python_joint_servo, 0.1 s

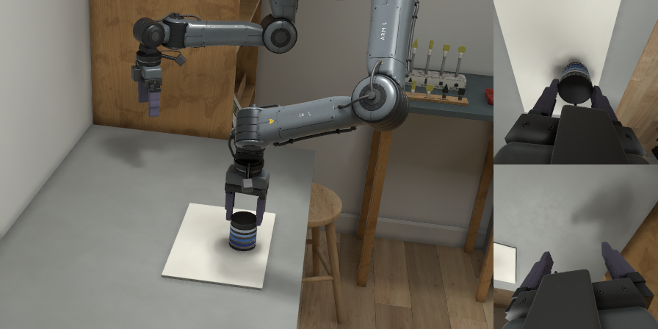R joints -3 -4 16 99 -27 -96 11, 401 -294 186, 0 0 -100, 0 -100 0, 94. L joints 16 36 -58 92 -59 -52 -13, 303 189 89, 0 0 -100, -82 58 0, 62. Torso joints 650. Base. Camera 942 1571 1009, -37 -81 -46, -92 38 7
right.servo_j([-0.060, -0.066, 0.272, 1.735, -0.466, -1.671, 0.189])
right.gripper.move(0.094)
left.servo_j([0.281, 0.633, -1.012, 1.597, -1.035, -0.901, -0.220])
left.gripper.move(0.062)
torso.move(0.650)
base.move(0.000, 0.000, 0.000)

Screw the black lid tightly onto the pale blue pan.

right.servo_j([-0.062, -0.067, 0.273, 1.737, -0.467, -1.672, 0.188])
left.servo_j([0.282, 0.629, -1.017, 1.588, -1.040, -0.900, -0.226])
left.gripper.move(0.052)
